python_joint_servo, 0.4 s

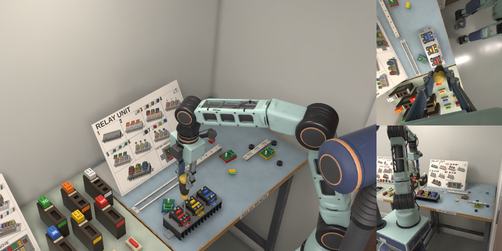R joints -33 15 -6 93 1 71 115, 447 223 271, 1 0 -100, -100 -4 -1, 31. Torso joints 366. Base. Camera -337 883 1382, 58 -49 -65, -62 -78 4
arm.servo_j([-0.575, 0.265, -0.100, 1.627, 0.025, 1.239, 2.003])
arm.gripper.move(0.031)
torso.move(0.366)
base.move(0.000, 0.000, 0.000)

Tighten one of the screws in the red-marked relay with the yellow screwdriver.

arm.servo_j([-0.561, 0.260, -0.084, 1.612, 0.026, 1.260, 1.908])
arm.gripper.move(0.022)
